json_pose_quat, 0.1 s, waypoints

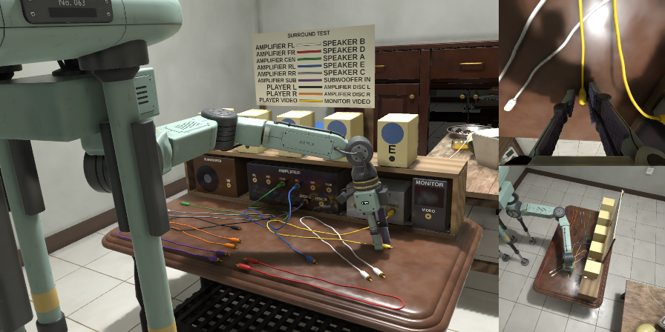R 715 -368 21, -1 -21 -98, 100 -3 0, 22. Base. Camera -380 -588 562, 85 45 -28, 45 -89 -8
{"arm": {"position": [0.715, -0.368, 0.021], "rotation": [0.075, 0.712, 0.693, -0.077], "gripper": 0.022}, "base": [0.000, 0.000, 0.000]}

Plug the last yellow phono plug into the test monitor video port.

{"arm": {"position": [0.715, -0.368, 0.020], "gripper": 0.000}, "base": [0.000, 0.001, 0.000]}
